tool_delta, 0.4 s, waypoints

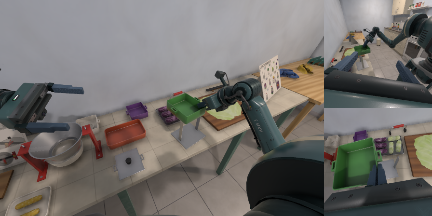R 175 355 474, -40 71 58, 82 0 57, 3. L -233 208 270, 98 15 12, 9 22 -97, 110. Base. Head -25 38. Camera 626, 0 62 79, 100 0 0

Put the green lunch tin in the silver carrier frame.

R501499499500500500497 L500500499 B516450504
